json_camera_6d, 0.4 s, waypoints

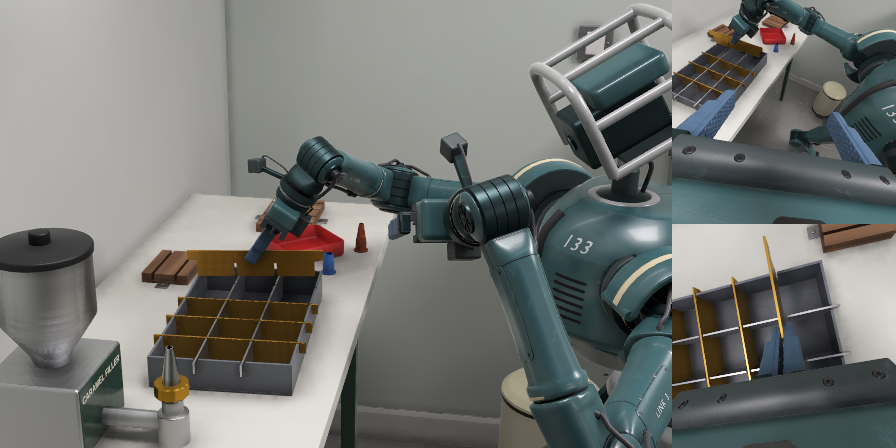R -141 53 1630, -55 76 35, 12 -34 93, 2. L 133 8 1206, -16 12 98, 99 0 17, 110. Base. Camera 713, 1 -94 -34
{"right": {"position": [-0.141, 0.053, 1.630], "rotation": [-0.826, -0.555, -0.098, 0.118, -0.341, 0.933], "gripper": 0.002}, "left": {"position": [0.133, 0.008, 1.206], "rotation": [-0.023, -0.993, 0.114, 0.986, -0.004, 0.166], "gripper": 0.110}, "base": [0.000, 0.000, 0.000]}

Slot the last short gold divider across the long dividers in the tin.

{"right": {"position": [-0.141, 0.057, 1.630], "rotation": [-0.826, -0.555, -0.100, 0.115, -0.339, 0.934], "gripper": 0.000}, "left": {"position": [0.133, 0.008, 1.207], "rotation": [-0.023, -0.993, 0.114, 0.986, -0.004, 0.166], "gripper": 0.110}, "base": [0.000, 0.000, 0.000]}
